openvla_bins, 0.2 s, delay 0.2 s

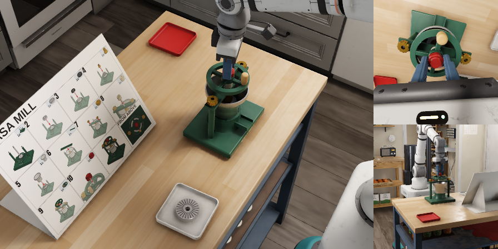R 105 -137 1286, 1 64 77, -27 74 -62, 30. Base. Camera 1116, 0 -64 -77

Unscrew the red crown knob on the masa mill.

128 128 128 128 74 64 42 128 128 128
